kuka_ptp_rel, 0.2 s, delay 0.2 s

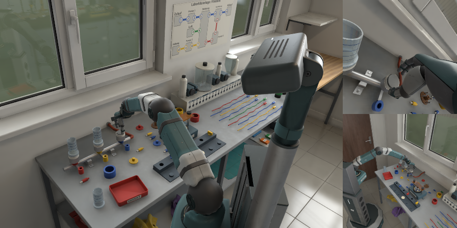R joints 53 58 62 22 0, 522 -587 126, 0 0 -100, 60 -80 0, 53, tips 15 13 124, 21 80 126, 4 81 125. Torso joints 653. Base. Camera 115 641 1025, 9 -85 -53, -99 -14 5

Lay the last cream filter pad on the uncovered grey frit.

PTP_REL {A1 1.72, A2 -5.40, A3 10.51, A4 -5.23, A5 0.01}
GRIP(53.0)
